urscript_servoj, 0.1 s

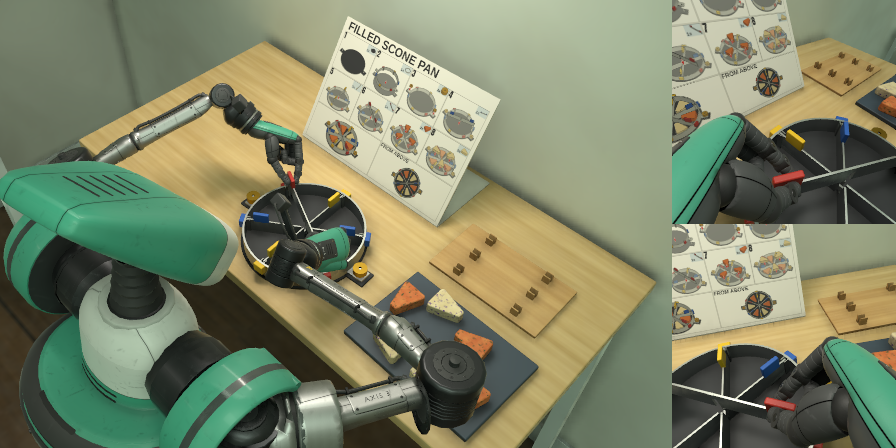R joints 92 33 -93 130 29 -83 142, 457 55 956, 29 60 -75, 90 -44 -1, 0, tips 15 36 124, 16 54 126, 7 45 63, -10 43 56, -22 42 51. L joints 52 58 -33 89 108 -70 2, 536 223 954, -30 -60 -74, -90 44 1, 0, tips 16 -37 124, 18 -55 126, 6 -45 63, -10 -43 56, -22 -42 51. Torso joints 219. Base. Camera -161 -588 2002, 48 46 -75, 71 -71 1
servoj([1.6106, 0.5696, -1.6146, 2.2639, 0.5073, -1.4468, 2.4827]) # right
rq_move(255) # right
set_thumb([0.015, 0.036, 0.124]) # right
set_index([0.016, 0.054, 0.126]) # right
set_middle([0.007, 0.045, 0.063]) # right
set_ring([-0.010, 0.043, 0.056]) # right
set_little([-0.022, 0.042, 0.051]) # right
servoj([0.8999, 1.0062, -0.5705, 1.5513, 1.8815, -1.2157, 0.0411]) # left
rq_move(255) # left
set_thumb([0.016, -0.037, 0.124]) # left
set_index([0.018, -0.055, 0.126]) # left
set_middle([0.006, -0.045, 0.063]) # left
set_ring([-0.010, -0.043, 0.056]) # left
set_little([-0.022, -0.042, 0.051]) # left
set_torso([0.219])
set_base([0.000, 0.000, 0.0000])

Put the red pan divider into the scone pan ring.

servoj([1.6049, 0.5673, -1.6136, 2.2566, 0.5128, -1.4388, 2.4797]) # right
set_thumb([0.017, 0.051, 0.119]) # right
set_index([0.019, 0.040, 0.120]) # right
set_ring([-0.010, 0.044, 0.055]) # right
servoj([0.8891, 1.0044, -0.5692, 1.5451, 1.8869, -1.2129, 0.0318]) # left
set_thumb([0.018, -0.050, 0.119]) # left
set_index([0.019, -0.040, 0.120]) # left
set_little([-0.021, -0.041, 0.052]) # left
set_base([0.000, 0.000, 0.0001])
